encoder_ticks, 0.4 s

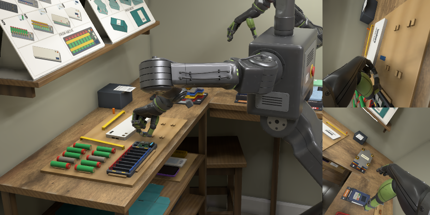R joints -39 76 91 136 98 -103 33, 267 -381 267, 0 0 -100, 100 0 0, 96, tips 15 -12 123, 21 106 124, 4 106 125, -13 107 122, -28 104 102. L joints 101 45 -124 126 31 -69 66, 461 195 24, 20 40 -89, -90 45 0, 2, tips 18 -34 106, 19 -57 108, 6 -45 65, -10 -42 58, -22 -41 52. Torso joints 344. Base. Camera -307 1585 721, 41 -84 -35, -90 -43 -3
1605,2911,3087,3593,3169,877,2419,96,15,-12,123,21,106,124,4,106,125,-13,107,122,-28,104,102,3194,2561,637,3485,2406,1262,2799,2,18,-34,106,19,-57,108,6,-45,65,-10,-42,58,-22,-41,52,344,0,0,2048

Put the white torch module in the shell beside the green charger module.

1605,2911,3087,3594,3169,877,2420,96,15,-12,123,21,106,124,4,106,125,-13,107,122,-28,104,102,3126,2417,610,3475,2294,987,2796,0,18,-36,104,20,-53,106,6,-45,65,-10,-41,59,-21,-41,53,345,0,0,2048
